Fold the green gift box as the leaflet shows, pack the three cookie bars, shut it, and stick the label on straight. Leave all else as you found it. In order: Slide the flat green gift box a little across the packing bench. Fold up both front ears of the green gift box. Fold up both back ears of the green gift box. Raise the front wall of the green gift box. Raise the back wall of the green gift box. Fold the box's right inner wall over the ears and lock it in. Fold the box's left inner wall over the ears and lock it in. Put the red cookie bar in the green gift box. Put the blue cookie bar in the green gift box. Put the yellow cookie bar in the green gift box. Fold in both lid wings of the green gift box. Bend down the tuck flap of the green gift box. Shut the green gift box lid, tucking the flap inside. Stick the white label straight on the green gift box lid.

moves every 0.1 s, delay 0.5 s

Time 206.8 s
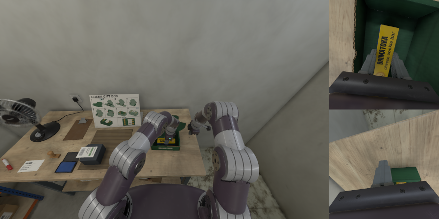C544 R549684375491598518495517402000e551573320 L501698366479598500503500600040e489591323

L463476496503500494500
L452487497504500492497
L447495498504500491500
L445499498504500491497
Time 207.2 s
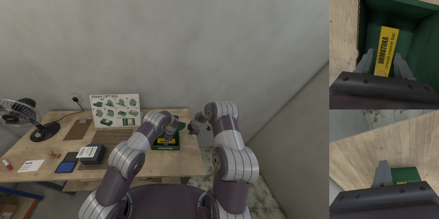C544 R549684375491598518495517402000e551573320 L500692365480598501503500600052e488584321

L446500500505500492500
L448500507505500492497
L452500516505500491500
L463501527505500491497
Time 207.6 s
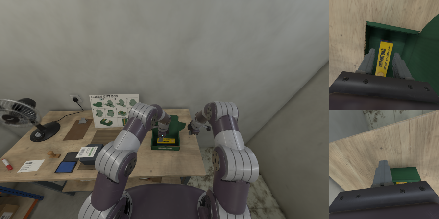C544 R549684375491598518495517402000e552573320 L482684364491599506503494600046e473572319

L474501531504501493500
L487501521503501496497
L496500508
L501499500501500500497
